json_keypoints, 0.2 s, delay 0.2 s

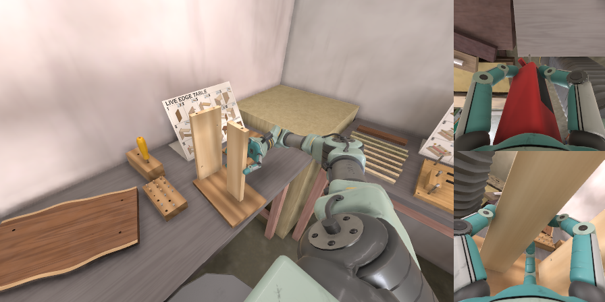R 414 -407 1044, 7 100 0, 100 -7 1, 76, tips 0 -62 146, 29 22 145, -33 22 145. L 385 429 1190, 1 0 -100, 50 -87 0, 39, tips 0 25 145, 22 -16 146, -29 -12 145. Base. Head -44 38. Camera 87 -60 1455, 57 -55 -61, -69 -72 0
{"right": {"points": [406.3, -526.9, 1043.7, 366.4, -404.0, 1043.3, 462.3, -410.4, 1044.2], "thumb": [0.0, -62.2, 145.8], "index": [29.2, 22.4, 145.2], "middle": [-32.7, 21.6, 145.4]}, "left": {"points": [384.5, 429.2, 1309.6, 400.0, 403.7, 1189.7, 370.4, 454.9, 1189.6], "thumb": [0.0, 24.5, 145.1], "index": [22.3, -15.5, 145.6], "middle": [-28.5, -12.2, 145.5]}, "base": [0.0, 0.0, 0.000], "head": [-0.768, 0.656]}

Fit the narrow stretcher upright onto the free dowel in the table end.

{"right": {"points": [405.8, -526.9, 1040.6, 373.3, -404.5, 1039.5, 454.3, -409.9, 1040.7], "thumb": [0.0, -26.8, 141.5], "index": [26.1, -1.1, 140.2], "middle": [-30.8, 1.5, 141.6]}, "left": {"points": [384.5, 429.3, 1310.5, 396.2, 410.1, 1190.5, 374.0, 448.7, 1190.5], "thumb": [-1.0, -7.6, 125.1], "index": [-17.9, 7.3, 114.6], "middle": [15.4, 11.8, 112.5]}, "base": [0.0, -0.1, 0.000]}
